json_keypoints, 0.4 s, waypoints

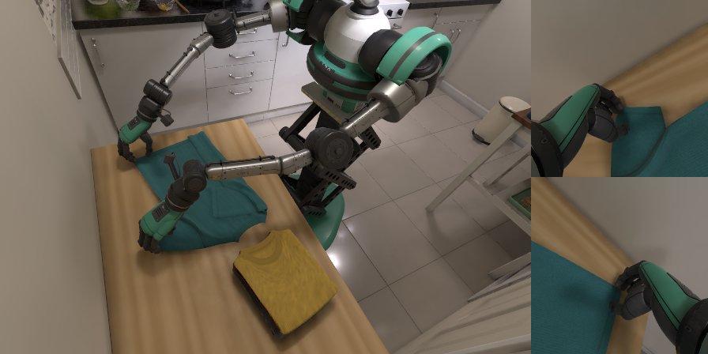R 682 -185 811, 0 3 -100, 100 2 0, 31, tips 15 24 124, 21 69 125, 4 70 125, -12 70 122, -28 72 109. L 726 122 814, 0 0 -100, -100 -4 0, 28, tips 15 -26 124, 21 -69 125, 4 -69 125, -12 -70 122, -27 -72 109. Base. Camera 749 517 1485, -43 -49 -76, -82 56 11
{"right": {"points": [681.7, -188.5, 930.5, 656.8, -185.9, 810.4, 707.4, -184.6, 810.6], "thumb": [15.1, 24.0, 124.3], "index": [21.1, 69.5, 125.3], "middle": [4.2, 69.8, 125.1], "ring": [-12.4, 69.6, 121.5], "little": [-27.7, 71.9, 109.5]}, "left": {"points": [725.8, 121.9, 934.3, 702.3, 120.7, 814.2, 750.2, 122.6, 814.4], "thumb": [15.3, -26.1, 124.1], "index": [20.9, -68.7, 125.0], "middle": [3.7, -69.5, 125.1], "ring": [-12.3, -69.7, 121.6], "little": [-27.3, -71.9, 109.4]}, "base": [0.0, 0.0, 0.000]}

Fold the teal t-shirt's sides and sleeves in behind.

{"right": {"points": [678.7, -186.9, 920.6, 654.9, -185.0, 800.4, 705.0, -183.5, 801.0], "thumb": [15.2, 23.7, 124.3], "index": [21.0, 69.6, 125.3], "middle": [4.1, 70.4, 125.1], "ring": [-12.5, 69.6, 121.6], "little": [-27.6, 71.8, 109.5]}, "left": {"points": [725.4, 121.8, 922.3, 701.6, 120.8, 802.0, 751.5, 122.6, 802.5], "thumb": [15.5, -23.8, 124.4], "index": [20.9, -69.3, 125.0], "middle": [3.7, -69.2, 125.0], "ring": [-12.4, -70.3, 121.7], "little": [-27.2, -72.6, 109.3]}}
